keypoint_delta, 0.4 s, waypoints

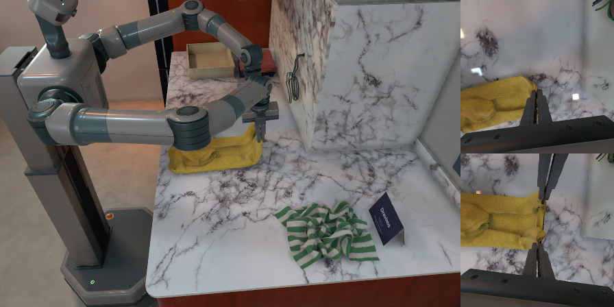R 112 831 1027, 9 98 18, 99 -10 5, 4. L 102 832 1168, 10 98 -16, 99 -9 6, 4. Base. Camera 959, 0 66 75, 100 1 0

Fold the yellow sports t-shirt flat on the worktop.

R449479493515499503506498502 L450479495506499500515500500 B500500500
